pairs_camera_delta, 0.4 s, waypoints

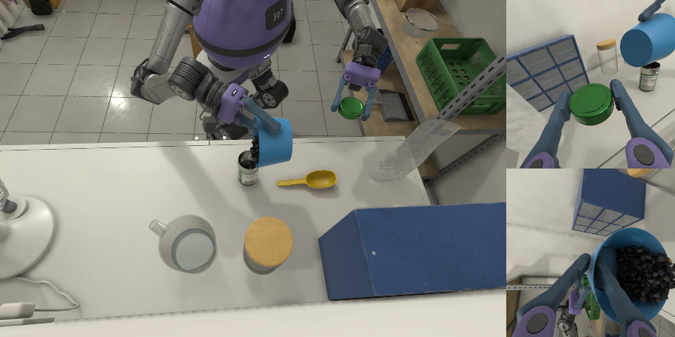R 42 -85 596, 86 50 4, -23 33 92, 3. L 248 -150 696, -33 91 -25, -94 -32 10, 63. Camera 742, 5 -45 -89

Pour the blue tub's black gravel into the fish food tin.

R: position x=+1 y=-8 z=+4 rotation rx=-4.7 ry=+0.8 rz=-0.7 grip=-3 | L: position x=+1 y=+0 z=+0 rotation rx=+0.0 ry=-0.1 rz=+0.0 grip=-9
